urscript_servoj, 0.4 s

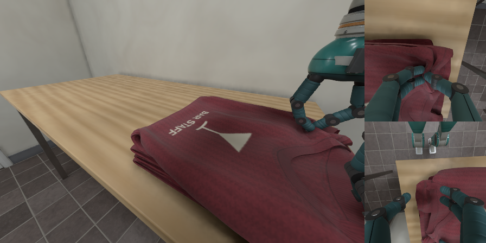R joints 78 51 -55 135 84 -99 9, 316 -92 114, 0 7 -100, 2 100 7, 58, tips 0 -38 146, 12 37 147, -12 37 147. L joints 103 21 -76 67 -91 86 -23, 515 -59 90, -2 0 -100, -1 -100 0, 0, tips 0 6 141, 12 -9 144, -12 -8 143. Torso joints 450. Base. Head 32 29. Camera 183 48 220, 75 46 -48, 52 -85 0
servoj([1.3682, 0.8862, -0.9563, 2.3601, 1.4604, -1.7210, 0.1502]) # right
rq_move(137) # right
set_thumb([0.000, -0.038, 0.146]) # right
set_index([0.012, 0.037, 0.147]) # right
set_middle([-0.012, 0.037, 0.147]) # right
servoj([1.7926, 0.3658, -1.3274, 1.1765, -1.5828, 1.5087, -0.4031]) # left
rq_move(255) # left
set_thumb([0.000, 0.006, 0.141]) # left
set_index([0.012, -0.009, 0.144]) # left
set_middle([-0.012, -0.008, 0.143]) # left
set_torso([0.450])
set_base([0.000, 0.000, 0.0000])
set_head([0.5514, 0.4982])

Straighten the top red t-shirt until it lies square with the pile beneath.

servoj([1.8025, 0.3555, -1.3353, 1.1603, -1.5815, 1.5278, -0.4057]) # left
rq_move(254) # left
set_thumb([0.000, -0.015, 0.129]) # left
set_index([0.012, 0.010, 0.135]) # left
set_middle([-0.012, 0.010, 0.135]) # left
set_base([0.000, 0.000, -0.0002])
set_head([0.5499, 0.4979])
